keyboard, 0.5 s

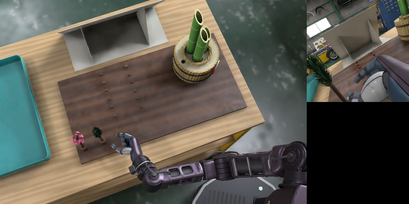R -123 1236 258, -89 34 29, 30 0 95, 12, tips 12 22 104, 13 57 105, 6 37 62, -8 34 55, -18 33 50. Base. Camera 1354, 1 95 31, 100 -1 0

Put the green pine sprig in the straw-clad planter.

> a15 f1 w15 q14 x1
